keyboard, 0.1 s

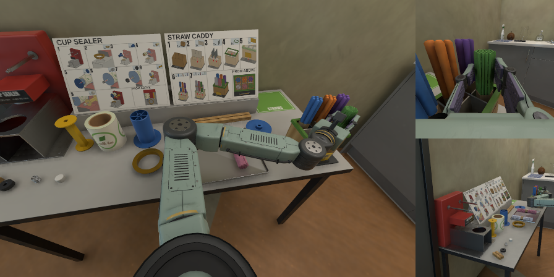R 469 363 448, 77 -1 63, 63 0 -77, 40. Base. Camera 550, 0 72 70, 100 0 0

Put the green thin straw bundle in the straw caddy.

> z8
